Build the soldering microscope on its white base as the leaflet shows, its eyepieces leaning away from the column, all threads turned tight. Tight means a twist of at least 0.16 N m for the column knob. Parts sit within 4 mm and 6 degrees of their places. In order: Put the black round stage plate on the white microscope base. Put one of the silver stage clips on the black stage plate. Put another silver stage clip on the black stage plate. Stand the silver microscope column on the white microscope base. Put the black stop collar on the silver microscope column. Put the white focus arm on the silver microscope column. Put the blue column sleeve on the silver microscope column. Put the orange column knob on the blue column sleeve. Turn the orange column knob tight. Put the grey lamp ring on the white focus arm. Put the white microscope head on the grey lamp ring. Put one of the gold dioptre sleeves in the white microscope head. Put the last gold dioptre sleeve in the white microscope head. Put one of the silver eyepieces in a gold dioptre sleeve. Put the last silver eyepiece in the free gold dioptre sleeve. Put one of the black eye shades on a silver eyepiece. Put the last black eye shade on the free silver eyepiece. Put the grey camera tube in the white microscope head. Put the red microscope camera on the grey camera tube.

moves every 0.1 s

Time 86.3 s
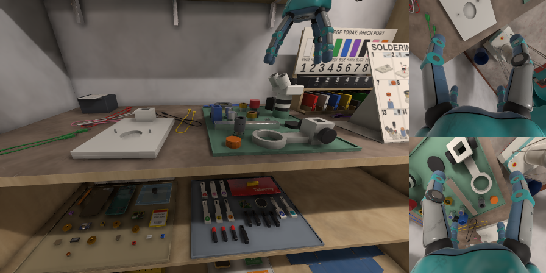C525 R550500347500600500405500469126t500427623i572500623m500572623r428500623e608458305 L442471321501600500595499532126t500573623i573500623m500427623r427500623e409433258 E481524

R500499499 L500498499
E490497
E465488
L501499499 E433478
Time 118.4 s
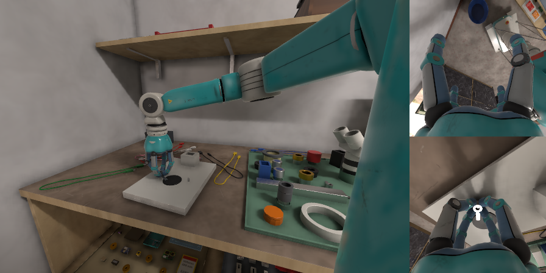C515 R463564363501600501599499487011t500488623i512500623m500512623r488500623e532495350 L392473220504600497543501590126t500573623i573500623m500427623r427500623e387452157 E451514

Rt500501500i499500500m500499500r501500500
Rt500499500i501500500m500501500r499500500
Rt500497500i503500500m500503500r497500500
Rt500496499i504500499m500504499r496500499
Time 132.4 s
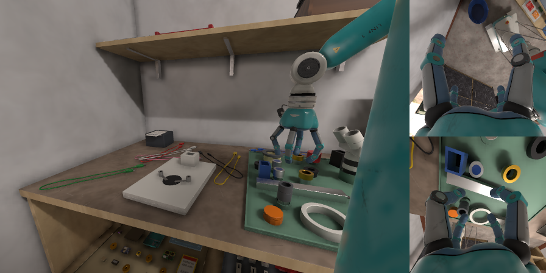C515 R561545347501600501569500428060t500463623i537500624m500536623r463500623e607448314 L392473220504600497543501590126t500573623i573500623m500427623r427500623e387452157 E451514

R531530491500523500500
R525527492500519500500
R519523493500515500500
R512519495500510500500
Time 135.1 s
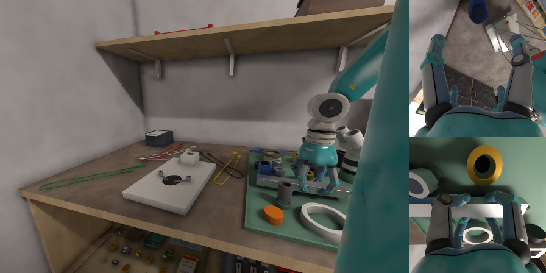C515 R572563344501600501545500411039t500474622i526500622m500527622r474500622e606451318 L392473220504600497543501590126t500573623i573500623m500427623r427500623e387452157 E451514

R489476503504497499500
R476476507507492497500
R462475510511488495500
R451472512514485493500
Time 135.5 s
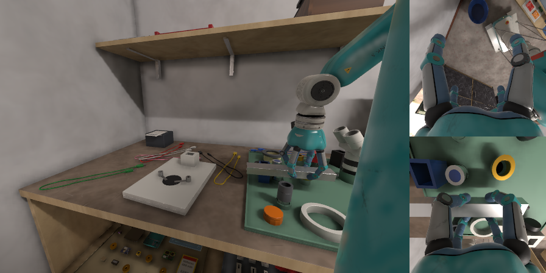C515 R564554346504600509553505415039t500474622i526500622m500527622r474500622e606450317 L392473220503600497543501590126t500573623i573500623m500427623r427500623e387452157 E451514

R447470512515483491500
R449471511514484491500
R453474509513486491500
R452473508513486490500
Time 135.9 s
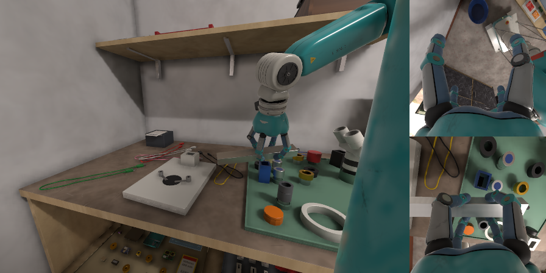C515 R540542352514593534574513434039t500474622i526500622m500527622r474500622e598460332 L392473220503600497543501590126t500573623i573500623m500427623r427500623e387452157 E451514

R448472508513485488500
R445471508513485486500e438530540
R445471507513486486500
R451473505513487487500e434512521
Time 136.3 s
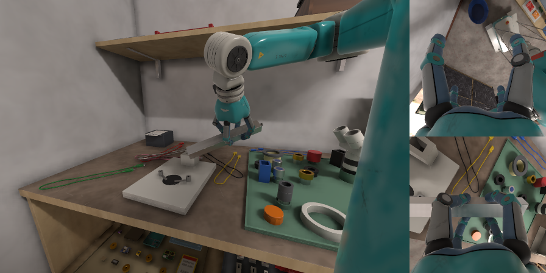C515 R516529356521581554589507454039t500474622i526500622m500527622r474500622e573473348 L392473220503600497543501590126t500573623i573500623m500427623r427500623e387452157 E451514

R458478502511489487500e442498513
R460479502510490487500e442486505
R460479503509491488500e446479499
R462480503508492488500e450477494
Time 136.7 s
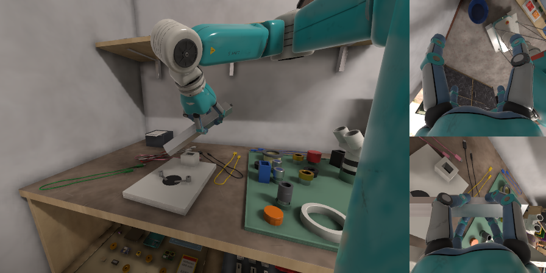C515 R498521358527567569595495469039t500474622i526500622m500527622r474500622e548469351 L392473220503600497543501590126t500573623i573500623m500427623r427500623e387452157 E451514

R465481503508493488500e455476491
R463481506510492485500e452476486
R461481510511490481500e449475480
R466485514512490478500e452475476
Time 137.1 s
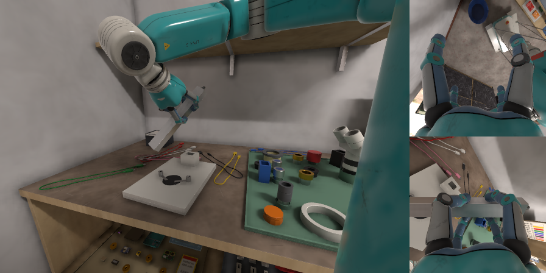C515 R481513362532549581594475478039t500474622i526500622m500527622r474500622e526459345 L392473220503600497543501590126t500573623i573500623m500427623r427500623e387452157 E451514

R476490519512491478500e459479475
R490498525512493477500e467486478
R501504528512494477500e476498486
R511509529510496478500t500525487i464500478
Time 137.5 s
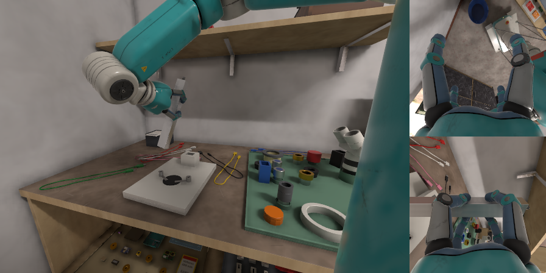C515 R475511373535521591583447481039t500474622i526500622m500527622r474500622e511453336 L392473220504600497543501590126t500573623i573500623m500427623r427500623e387452157 E451514

R518513528509497481500
R520514525507498485500
R519512519505499488500
R513511512504500493500
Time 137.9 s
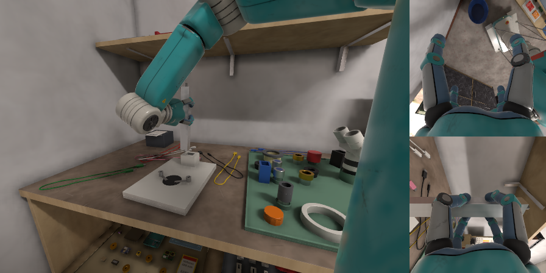C515 R482516383535504593569432477039t500474622i526500622m500526622r474500622e510459338 L392473220504600497543501590126t500573623i573500623m500427623r427500623e387452156 E451514

R508511506502500497500
R504506501
R502501499500500499500
hold
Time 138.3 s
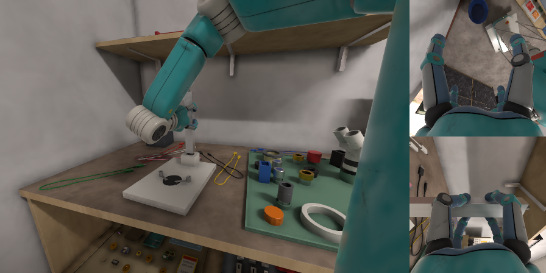C515 R484520386535500593566429475039t500474622i526500622m500526622r474500622e509462339 L392473220504600497543501590126t500573623i573500623m500427623r427500623e387452156 E451514

hold
hold
hold
R501497499
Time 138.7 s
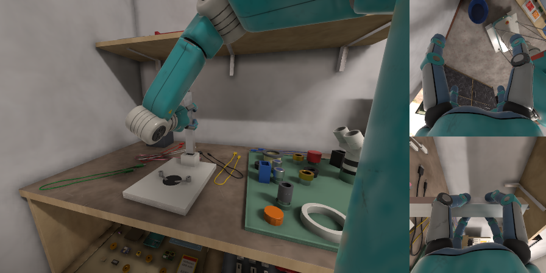C515 R484520386536500593565429475039t500474622i526500622m500526622r474500622e509462339 L392473220504600497543501590126t500573623i573500623m500427623r427500623e387452156 E451514

R502496499
hold
hold
hold
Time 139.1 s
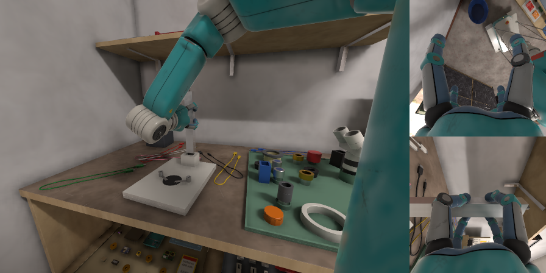C515 R485520386536500593565429475039t500474622i526500622m500526622r474500622e509462339 L392473220504600497543501590126t500573623i573500623m500427623r427500623e387452157 E451514

R500499498
R500501498500499501500
R500502499
R500502499501499501500
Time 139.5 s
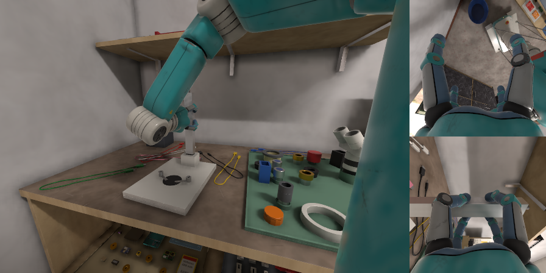C515 R484521385535500594566429476039t500474622i526500622m500526622r474500622e509463339 L392473220504600497543501590126t500573623i573500623m500427623r427500623e387452157 E451514

R500502499
R500502499
R501502499
R501502499
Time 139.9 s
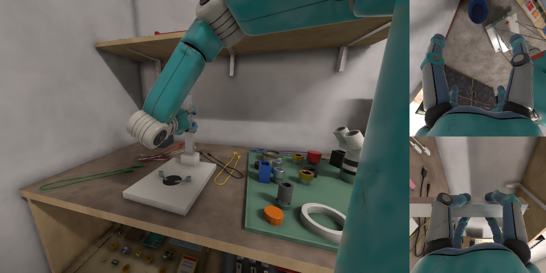C515 R484523385534500594567430475039t500474622i526500622m500526622r474500622e509464339 L392473220504600497543501590126t500573623i573500623m500427623r427500623e387452157 E451514

hold
R501499499
R501498499
hold
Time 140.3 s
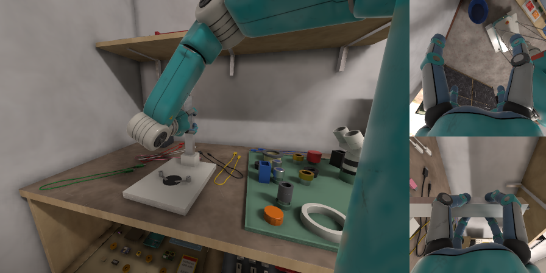C515 R484524385534500594567430475039t500474622i526500622m500526622r474500622e508465339 L392473220504600497543501590126t500573623i573500623m500427623r427500623e387452157 E451514

hold
R501508499
R501517499
R500518499
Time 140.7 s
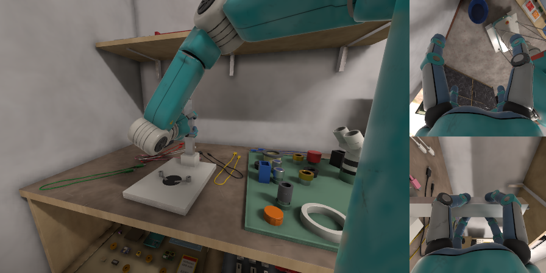C515 R484528385534500594567430475039t500474622i526500622m500526622r474500622e507468339 L392473220504600497543501590126t500573623i573500623m500427623r427500623e387452157 E451514

R500513499t500519491i471501485m501471484r529501484
R501506499t500507497i489500496m500489496r511500496
Rt500499500i501500500m500501500r499500500
R501499499t500498500i502500500m500502500r498500500
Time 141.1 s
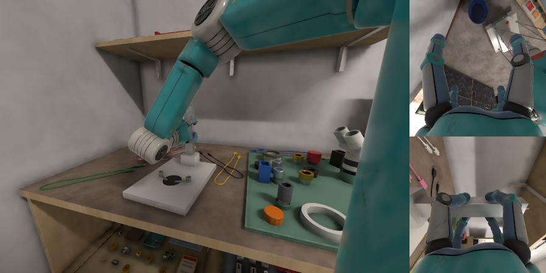C515 R484532385534499594567430475042t500473622i527500623m500528623r472500623e506472339 L392473220504600497543501590126t500573623i573500623m500427623r427500623e387452157 E451514

Rt500497500i503500500m500503500r497500500
Rt500497500i503500500m500503500r497500500
Rt500493500i507500500m500506500r493500500
Ri508500500m500506500
Ri505500500m500504500r496500500
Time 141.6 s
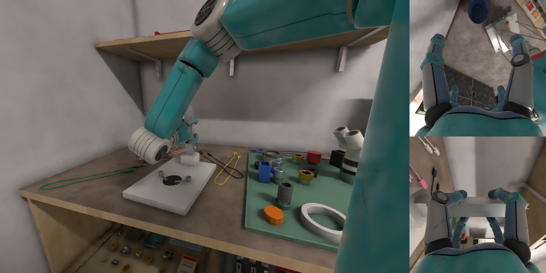C515 R484532385534499594567430475055t500465622i534500623m500534623r466500623e506472339 L392473220504600497543501590126t500573623i573500623m500427623r427500623e387452157 E451514

Ri501500500
hold
hold
R497498488
R493498478t500499500
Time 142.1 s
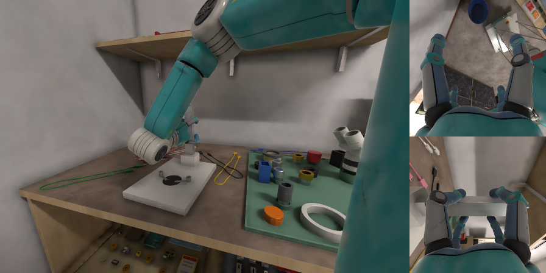C515 R484532384534499594567430475058t500464622i536500623m500535623r464500623e505472338 L392473220504600497543501590126t500573623i573500623m500427623r427500623e387452157 E451514

R495498476499500501500t500503500i494500499m500494499r506500499
R502498480499500503500t500502500i499500500m500499500r501500500
R512499485498500506500t500505500i492500499m500493499r508500499
R522499488496501510500t500500501i502500501m500502501r498500501
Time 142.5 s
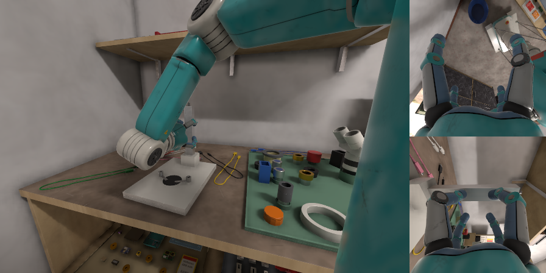C515 R483532376534502594569431477054t500466622i533500623m500533622r467500623e505471338 L392473220504600497543501590126t500573623i573500623m500427623r427500623e387452157 E451514

R536498489494502516500
R548498490493503521500
R557499494491504525500t500499500i502500500r498500500
R563500500490506526500
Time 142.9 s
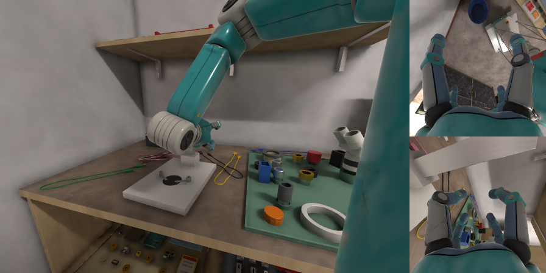C515 R503533371533523591586453481055t500466623i534500623m500534623r466500623e524463346 L392473220504600497543501590126t500573623i573500623m500427623r427500623e387452157 E451514

R565501507490507525500
R564502512490508523500
R560502517491509521500
R555502520492509519500
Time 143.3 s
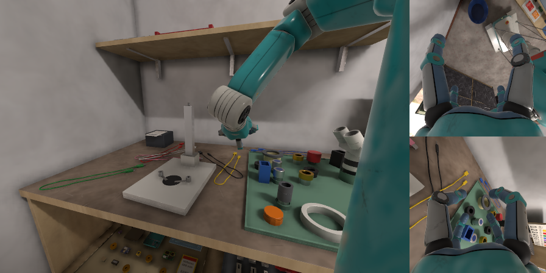C515 R530535376531547583595483475056t500465623i535500623m500534623r465500623e563458348 L392473220504600497543501590126t500573623i573500623m500427623r427500623e387452157 E451514

R551503521492508518500
R549502523492509517500
R552502526491511517500
R556502529491512518500e555510458
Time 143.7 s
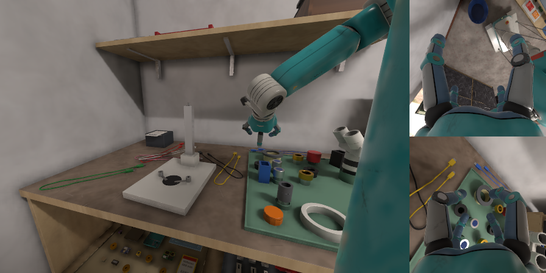C515 R552537386527565571592504462056t500465623i535500623m500534623r465500623e597462333 L392473220504600497543501590126t500573623i573500623m500427623r427500623e387452157 E451514

R558502530491513518500
R558501529490514517500
R551501526491513516500
R548503523491513514500
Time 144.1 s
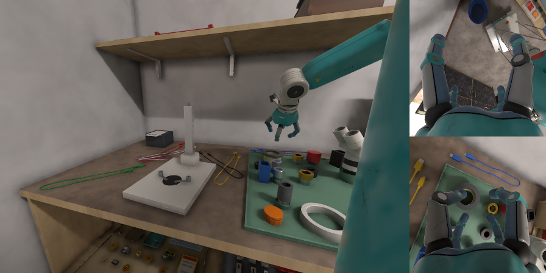C515 R574538396522579558582518445056t500465623i535500623m500534623r465500623e610463320 L392473220504600497543501590126t500573623i573500623m500427623r427500623e387452157 E451514

R553504521489515514500e504503496
R560505518487518515500e501504500
R561506510487519514500
R559507502486519513500
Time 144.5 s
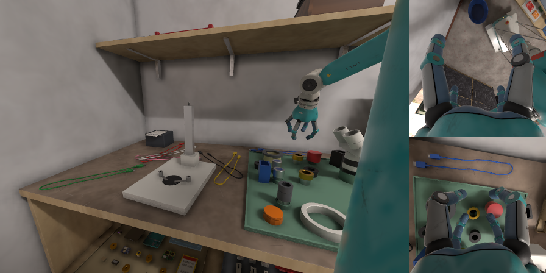C515 R601542404514592536558522421056t500465623i535500623m500534623r465500623e610464320 L392473220504600497543501590126t500573623i573500623m500427623r427500623e387452157 E451514

R556508492486520512500e489497514
R553508484486521511500e486496517
R546508479487519509500e486499516
R537507477488516507500e487503515
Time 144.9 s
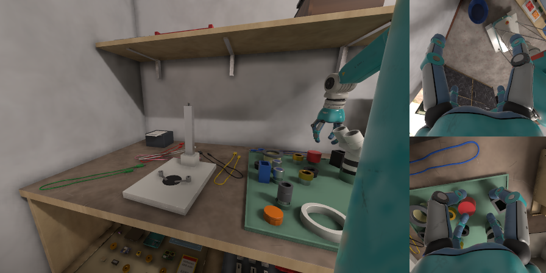C515 R623545398505599513529511405056t500465623i535500623m500534623r465500623e605463326 L392473220503600497543501590126t500573623i573500623m500427623r427500623e387452157 E451514

R528506478490513505500
R520505482493510504500
R513508488495507502500
R507510493
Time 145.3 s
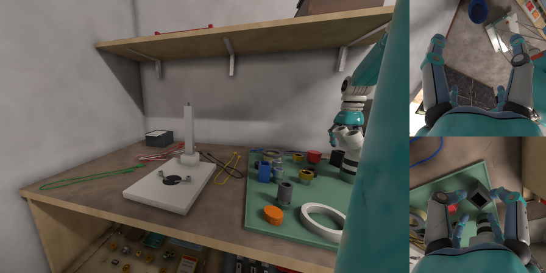C515 R633549390501600501514501401056t500465623i535500623m500534623r465500623e601465331 L392473220504600497543501590126t500573623i573500623m500427623r427500623e387452157 E451514

R502507497
hold
hold
hold
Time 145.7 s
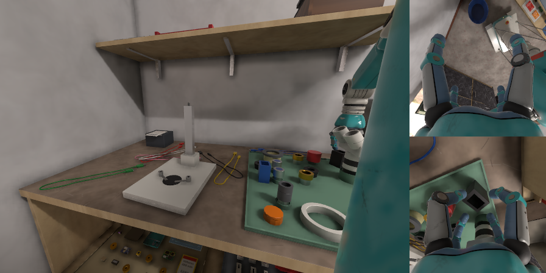C515 R633551389501600501514500401056t500465623i535500623m500534623r465500623e600466332 L392473220504600497543501590126t500573623i573500623m500427623r427500623e387452157 E451514

hold
hold
R500499500
R500500500
hold
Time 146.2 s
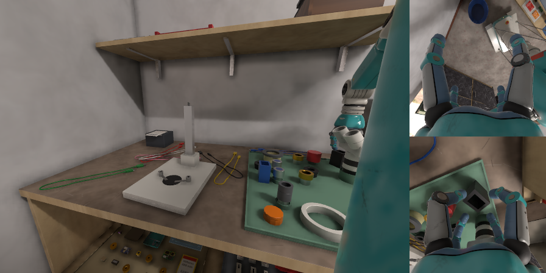C515 R633551389501600501513501401056t500465623i535500623m500534623r465500623e600466332 L392473220504600497543501590126t500573623i573500623m500427623r427500623e387452157 E451514

hold
hold
R499506500
R498513500
R499514500499500500500e497510506
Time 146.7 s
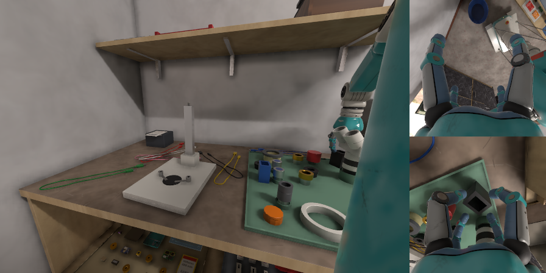C515 R632554389501600501514501401056t500465623i535500623m500534623r465500623e599468333 L392473220504600497543501590126t500573623i573500623m500427623r427500623e387452157 E451514

R500511499t500504500i496500500m500496500r504500500e498509505
R502507498t500505500i495500500m500495500r505500500e499506503
Rt500505500i495500500m500495500r505500500
Rt500505500i495500500m500495500r505500500
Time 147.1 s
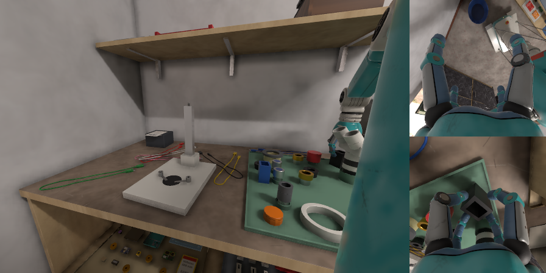C515 R633558389501600500514500401049t500469623i531500623m500531623r469500623e599470335 L392473220504600497543501590126t500573623i573500623m500427623r427500623e387452157 E451514

Rt500505500i495500500m500495500r505500500
Rt500505500i495500500m500495500r505500500
Rt500499500i495500500m500497500r505500500
Rt500499500i495500500m500500499r505500500
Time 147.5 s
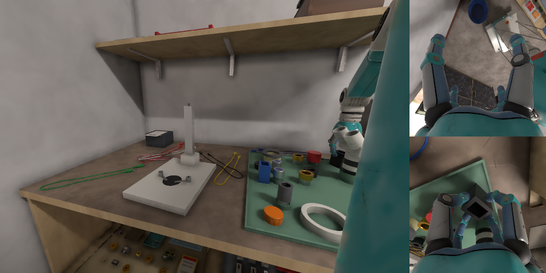C515 R633558389501600500514500401042t500472624i525500623m500527624r475500623e599470334 L392473220504600497543501590126t500573623i573500623m500427623r427500623e387452157 E451514

Ri495500500r505500500
Ri495500500r501500500
Rt500505499i495500498m500494499r506500498
Rt500512496i486500493m500485495r515500493
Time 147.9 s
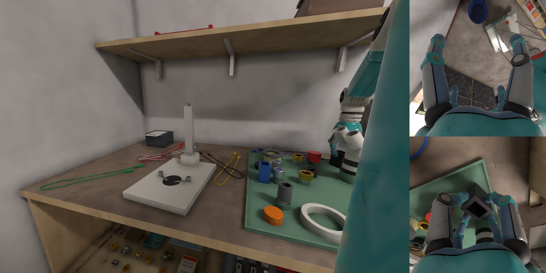C515 R633558389501600500514500401043t500471624i523500624m500528623r476500624e599470334 L392473220504600497543501590126t500573623i573500623m500427623r427500623e387452157 E451514

Rt500514494i482500491m500481493r519500491
hold
R499497501t500512495
R497490505500497501500
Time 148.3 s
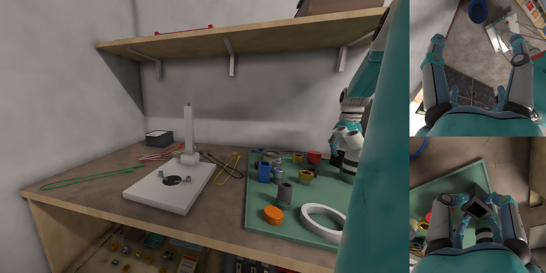C515 R632557389501600500514500401039t500473623i521500623m500526623r477500623e599470334 L392473220504600497543501590126t500573623i573500623m500427623r427500623e387452157 E451514

R493482510500494501500
R484474519500488500500
R475469525501483500500t500513495i482500491m500482492r519500491
R471470522501481500500t500515494i480500490m500479491r521500490
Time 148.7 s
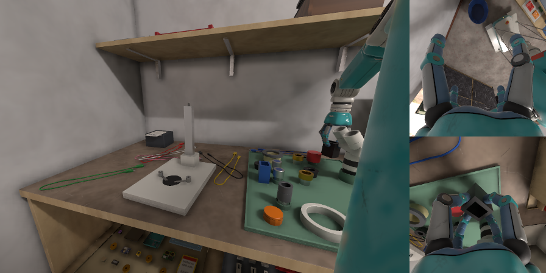C515 R626548397500600500530500405039t500473623i521500623m500525623r477500623e597469335 L392473220503600497543501590126t500573623i573500623m500427623r427500623e387452157 E451514

R472473514500482500500t500516493i478500488m500477489r524500488
R476480506500485500500t500517493i477500488m500476489
R479486500500487500500
R476488494500485500500
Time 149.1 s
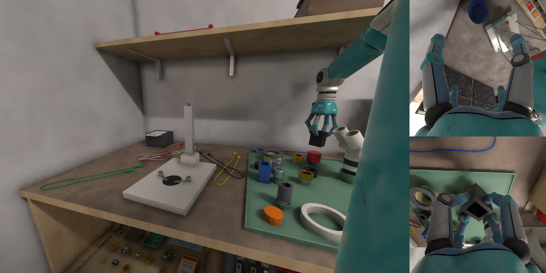C515 R616540401501600500549500413038t500474623i521500623m500525622r478500623e598465333 L392473220504600497543501590126t500573623i573500623m500427623r427500623e387452157 E451514

R471487487500482500500
R463488475500478500500
R458491464500475500500
R457495456500476501500
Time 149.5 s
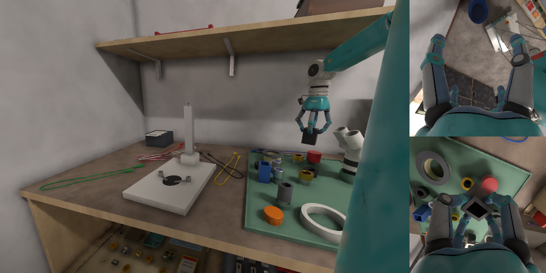C515 R600535391501600501576500435038t500474623i521500623m500525622r478500623e607459322 L392473220504600497543501590126t500573623i573500623m500427623r427500623e387452157 E451514

R459500451500477501500
R461505448499478500500
R464508448499478500500e511495478
R470511452499479501500e509498482
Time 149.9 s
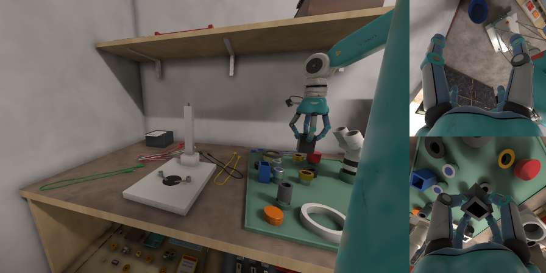C515 R585537372501600501592499460038t500474623i521500623m500525622r478500623e613455310 L392473220504600497543501590126t500573623i573500623m500427623r427500623e387452157 E451514

R475514456499480501500e507499486
R479518457499481500500
R482522456500482500500
R485524457500483501500
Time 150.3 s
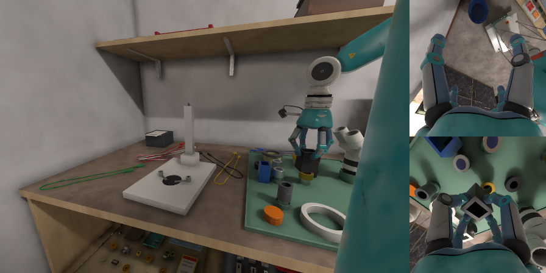C515 R573545351501600501600499492038t500474623i521500623m500525622r478500623e615454306 L392473220504600497543501590126t500573623i573500623m500427623r427500623e387452157 E451514

R489525462499484501500
R493522471499487500500
R496517480500491500500
R499512489
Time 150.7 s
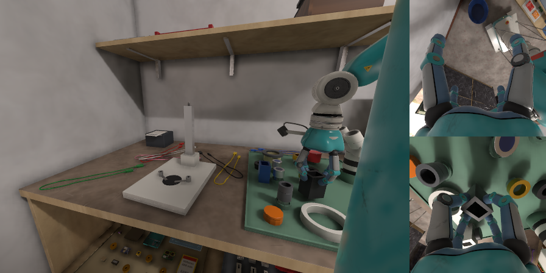C515 R569555338501600501599499512038t500474623i521500623m500525622r478500623e614453308 L392473220504600497543501590126t500573623i573500623m500427623r427500623e387452157 E451514

R500509494500498500500t500513495i482500491m499481492r519500491
R500504498t500504499i494500498m500493498r507500498
Rt500499500i501500500m500501500r499500500
Rt500498500i502500500m500502500r498500500
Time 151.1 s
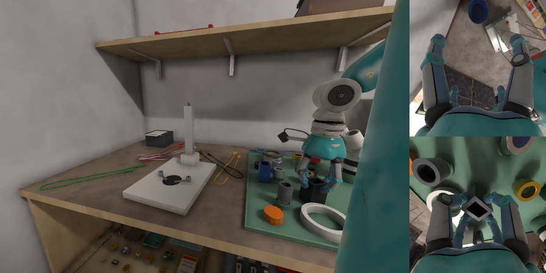C515 R569558337501600501599499514041t500472623i522500623m500526623r476500623e613453309 L392473220504600497543501590126t500573623i573500623m500427623r427500623e387452157 E451514

Rt500497500i503500500m500503500r497500500
Rt500496500i504500500m500504500r496500500
Rt500493500i510500500m500507500r491500500
Rt500495500
